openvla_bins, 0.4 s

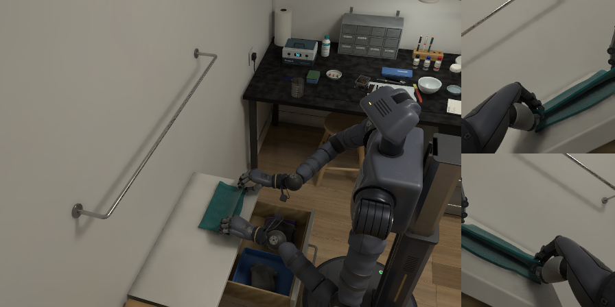R 48 149 1752, -71 47 53, -68 -66 -32, 0, tips 17 41 124, 21 57 126, 4 54 125, -12 53 121, -28 56 109. L -17 282 1611, -60 25 76, 67 67 32, 0, tips 13 -40 124, 21 -54 126, 4 -55 126, -13 -53 122, -28 -56 110. Base. Camera 1458, -6 -73 -68

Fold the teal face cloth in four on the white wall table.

128 126 127 126 128 128 53 128 121 128 128 135 128 128 135 128 128 135 128 129 136 128 127 127 126 128 128 128 56 128 137 129 129 118 128 128 120 128 128 120 128 128 120 128 128 128 128
